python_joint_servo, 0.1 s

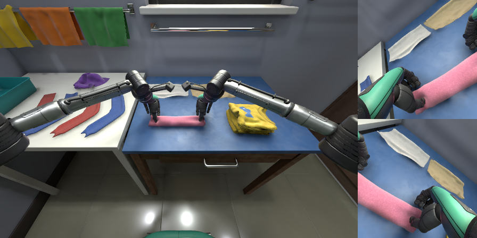R joints 83 34 -76 85 56 -73 53, 616 -99 778, -22 7 -97, 98 1 -22, 33, tips 15 23 124, 21 70 125, 4 70 125, -12 70 121, -28 72 110. L joints 87 35 -82 87 59 -71 56, 612 104 778, -22 -7 -97, -98 -1 22, 33, tips 15 -22 125, 21 -70 126, 4 -70 125, -13 -70 122, -28 -72 109. Torso joints 164. Base. Head 0 33. Camera 188 0 1205, 69 0 -72, 0 -100 0
right.servo_j([1.453, 0.587, -1.326, 1.488, 0.985, -1.270, 0.930])
right.gripper.move(0.033)
right.move_thumb(0.015, 0.023, 0.124)
right.move_index(0.021, 0.070, 0.125)
right.move_middle(0.004, 0.070, 0.125)
right.move_ring(-0.012, 0.070, 0.121)
right.move_little(-0.028, 0.072, 0.110)
left.servo_j([1.526, 0.616, -1.430, 1.510, 1.037, -1.234, 0.977])
left.gripper.move(0.033)
left.move_thumb(0.015, -0.022, 0.125)
left.move_index(0.021, -0.070, 0.126)
left.move_middle(0.004, -0.070, 0.125)
left.move_ring(-0.013, -0.070, 0.122)
left.move_little(-0.028, -0.072, 0.109)
torso.move(0.164)
base.move(0.000, 0.000, 0.000)
head.move(-0.001, 0.577)

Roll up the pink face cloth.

right.servo_j([1.425, 0.638, -1.342, 1.593, 0.843, -1.199, 1.022])
right.gripper.move(0.032)
right.move_index(0.021, 0.071, 0.125)
right.move_middle(0.004, 0.071, 0.125)
right.move_little(-0.028, 0.073, 0.110)
left.servo_j([1.503, 0.666, -1.447, 1.617, 0.884, -1.168, 1.079])
left.gripper.move(0.030)
left.move_thumb(0.015, -0.024, 0.125)
